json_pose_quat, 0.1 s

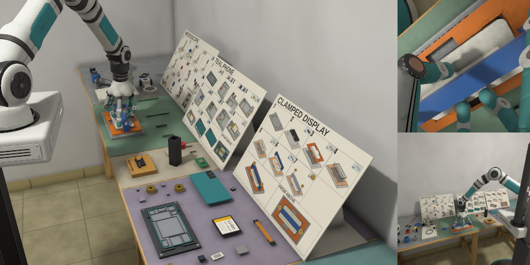R 333 519 50, -5 3 -100, 98 17 -4, 41, tips 0 -32 146, 100 -32 140, 16 22 146, -16 22 146, -100 -32 139. Base. Camera 369 -1043 747, 16 88 -46, 98 -18 -1
{"arm": {"position": [0.333, 0.519, 0.050], "rotation": [0.029, -0.644, -0.764, 0.003], "gripper": 0.041, "thumb": [0.000, -0.032, 0.146], "index": [0.100, -0.032, 0.140], "middle": [0.016, 0.022, 0.146], "ring": [-0.016, 0.022, 0.146], "little": [-0.100, -0.032, 0.139]}, "base": [0.000, 0.000, 0.000]}

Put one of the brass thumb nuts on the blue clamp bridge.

{"arm": {"position": [0.333, 0.519, 0.049], "gripper": 0.044, "thumb": [0.000, -0.031, 0.147], "index": [0.111, -0.036, 0.131], "middle": [0.018, 0.024, 0.146], "ring": [-0.017, 0.024, 0.146], "little": [-0.111, -0.036, 0.130]}}
